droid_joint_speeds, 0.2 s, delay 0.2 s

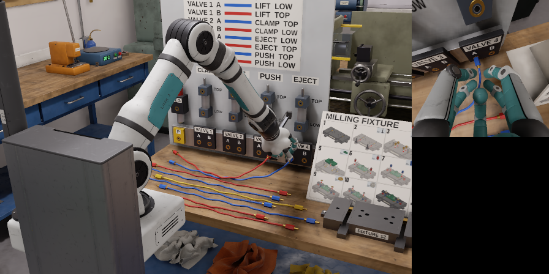R joints 16 37 103 105 6 42, 741 -167 108, 66 -8 -74, -72 -36 -60, 24, tips 0 -25 147, 23 -7 147, 8 11 147, 12 -17 93, -13 -5 146. Torso joints 716. Base. Camera -719 -664 799, 81 45 -38, 47 -88 -3

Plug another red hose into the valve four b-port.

[-0.35, -0.04, 0.06, 0.57, -0.91, 0.45, 0.85, 0.000, 0.000, 0.000, 0.000, 0.000, 0.000, 0.000, 0.000, 0.000, 0.000, 0.000, 0.000, 0.000, 0.000, 0.000, 0.000, 0.000, 0.000, 0.00]
